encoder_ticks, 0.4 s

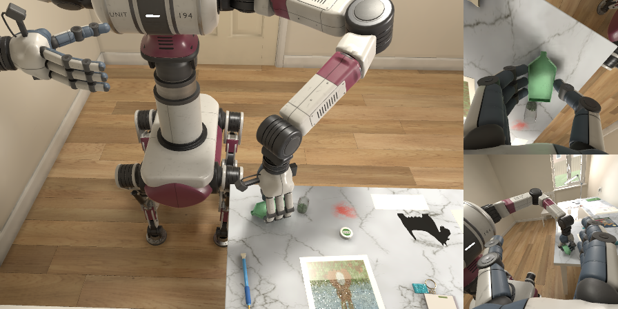R joints 142 45 42 109 34 -56 -17, 480 -42 426, -21 97 -7, 97 20 -13, 126, tips 0 -75 145, 23 74 147, 0 74 147, -23 74 147. L joints 107 53 59 103 88 64 -111, 534 305 37, -1 0 -100, -94 -34 0, 42, tips 0 31 145, 23 -29 147, 0 -29 147, -23 -29 147. Torso joints 162. Camera 1088 221 769, -71 -2 -71, -3 100 0
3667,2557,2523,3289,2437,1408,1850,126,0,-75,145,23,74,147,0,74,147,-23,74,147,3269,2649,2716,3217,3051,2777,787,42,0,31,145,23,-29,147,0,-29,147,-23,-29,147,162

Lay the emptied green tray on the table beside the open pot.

3666,2557,2523,3289,2437,1408,1849,126,0,-75,145,23,74,147,0,74,147,-23,74,147,3246,2641,2708,3202,3036,2750,790,27,0,26,143,23,-26,147,0,-26,147,-23,-26,147,162
